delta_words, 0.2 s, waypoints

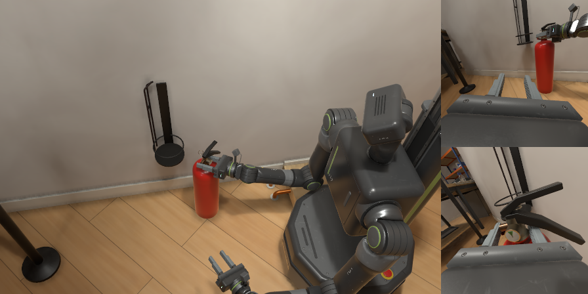R -58 1303 1022, -93 6 36, 36 25 90, 57. L 7 1366 616, -58 0 82, 79 26 56, 42. Camera 1697, 1 76 65, 100 -1 0

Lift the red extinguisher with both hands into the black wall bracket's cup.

R right 1 up 5 away 1 tipaway 1 cw 9 tipright 1 close 10 L right 0 tipaway 0
